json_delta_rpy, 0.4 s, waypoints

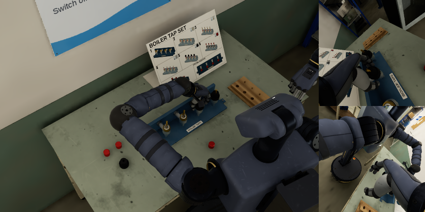R 230 -330 1092, 0 0 -100, -34 94 0, 53, tips 15 13 124, 24 81 125, 6 81 125, -10 40 66, -22 39 60. L 475 -40 909, 0 0 -100, -19 98 0, 51, tips 15 -13 124, 24 -79 125, 6 -80 125, -10 -40 66, -22 -39 60. Base. Camera -253 512 2139, 53 -25 -81, -43 -90 0

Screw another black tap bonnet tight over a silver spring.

{"right": {"position": {"x": 0.1, "y": -0.3, "z": 0.0}, "thumb": {"thumb_x": 0.1, "thumb_y": 0.2, "thumb_z": 0.0}, "index": {"index_x": 0.6, "index_y": 0.3, "index_z": 0.0}, "middle": {"middle_x": 0.0, "middle_y": 0.4, "middle_z": 0.0}, "ring": {"ring_x": 0.0, "ring_y": -0.1, "ring_z": 0.0}, "little": {"little_x": 0.2, "little_y": 0.0, "little_z": 0.1}}, "left": {"position": {"x": -0.7, "y": -0.7, "z": -0.2}, "rotation": {"roll": 0.2, "pitch": -0.1, "yaw": 27.7}, "thumb": {"thumb_x": 0.1, "thumb_y": -0.1, "thumb_z": 0.0}, "index": {"index_x": 0.0, "index_y": -0.7, "index_z": 0.0}, "middle": {"middle_x": 0.0, "middle_y": 0.1, "middle_z": 0.0}, "ring": {"ring_x": 0.0, "ring_y": -0.2, "ring_z": 0.0}, "little": {"little_x": 0.3, "little_y": 0.0, "little_z": -0.3}}}
